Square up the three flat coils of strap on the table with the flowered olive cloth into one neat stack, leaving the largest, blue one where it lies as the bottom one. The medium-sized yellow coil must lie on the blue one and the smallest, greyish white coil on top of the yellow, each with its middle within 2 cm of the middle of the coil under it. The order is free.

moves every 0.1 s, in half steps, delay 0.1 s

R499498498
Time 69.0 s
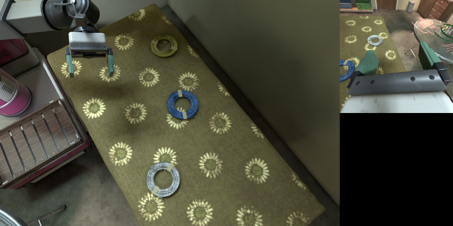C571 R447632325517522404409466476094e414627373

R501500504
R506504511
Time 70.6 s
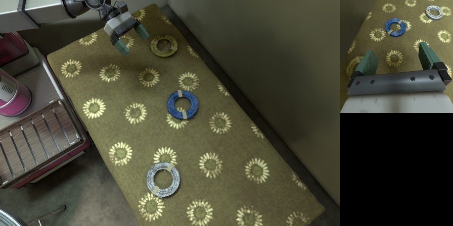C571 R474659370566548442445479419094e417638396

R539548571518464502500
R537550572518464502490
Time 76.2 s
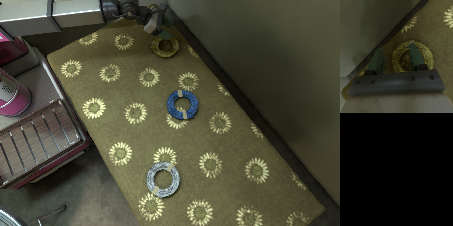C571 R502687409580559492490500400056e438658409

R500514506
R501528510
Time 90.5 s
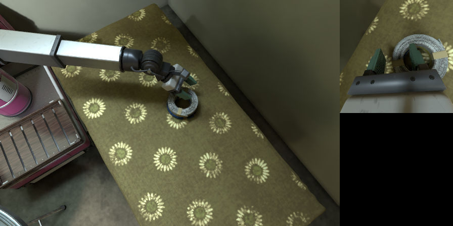C571 R523690341576558471464500407056e460662358

R466414512
R451412517500500500535
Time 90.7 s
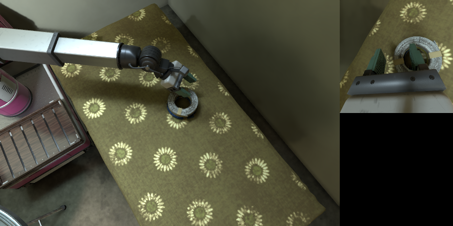C571 R521684341576558471464500407056e459656358

R438418521
R434430525500500500503
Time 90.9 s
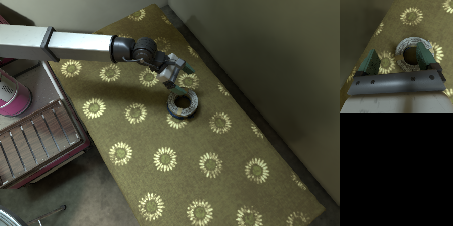C571 R517675343576558471464500407091e454648360

R440446523
R451460517
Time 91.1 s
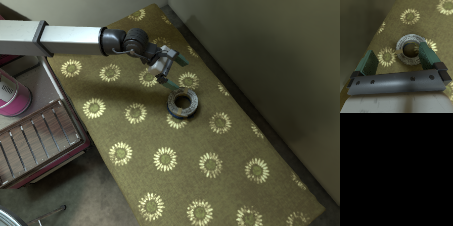C571 R510668346576558471464500407094e447642362

R465476510
R479484505
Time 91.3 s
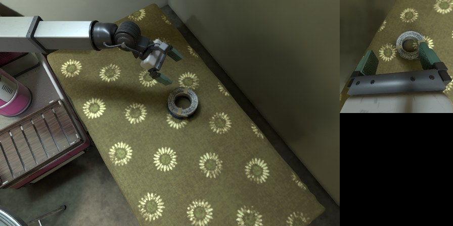C571 R505664348576558471464500407094e442638364

R491492503
hold
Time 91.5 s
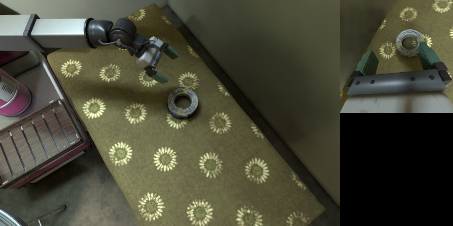C571 R502662348576558471464500407094e440637365

hold
hold
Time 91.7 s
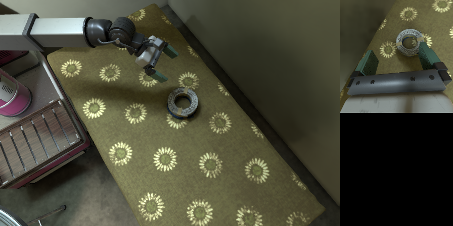C571 R502662349576558471464500407094e439637365

hold
hold
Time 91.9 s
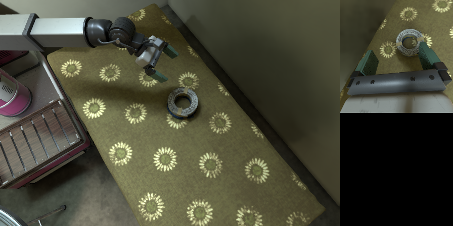C571 R502662349576558471464500407094e440637365

hold
hold
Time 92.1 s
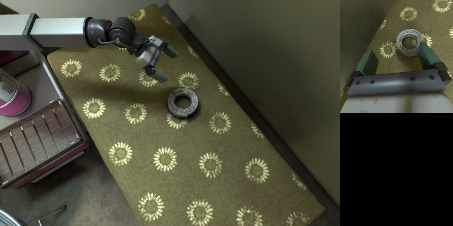C571 R502662349576558471464500407094e440637365

hold
hold
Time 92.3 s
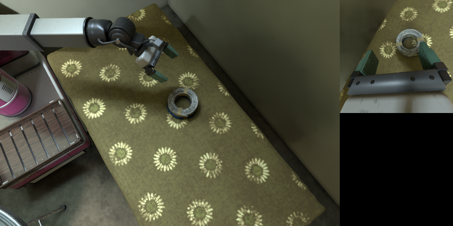C571 R502662349576558471464500407094e440637365

done
